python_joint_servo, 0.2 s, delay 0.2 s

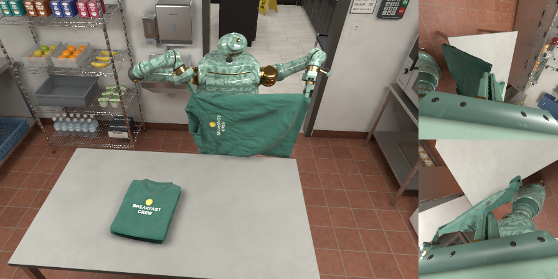R joints 125 74 -70 134 -81 100 65, 294 -198 443, 23 50 -83, -35 -76 -55, 2. L joints 74 113 -31 128 145 -90 -58, 327 401 442, 59 -21 -78, 73 -27 63, 3. Torso joints 367. Base. Camera 1648 -96 1297, -75 -1 -66, -1 100 0
right.servo_j([2.180, 1.287, -1.219, 2.334, -1.418, 1.738, 1.143])
right.gripper.move(0.002)
left.servo_j([1.288, 1.979, -0.533, 2.225, 2.535, -1.563, -1.016])
left.gripper.move(0.003)
torso.move(0.367)
base.move(0.000, 0.000, 0.000)

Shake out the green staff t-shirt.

right.servo_j([2.187, 1.287, -1.149, 2.347, -1.407, 1.769, 1.161])
right.gripper.move(0.000)
left.servo_j([1.319, 2.027, -0.526, 2.231, 2.575, -1.554, -1.046])
left.gripper.move(0.005)
torso.move(0.328)
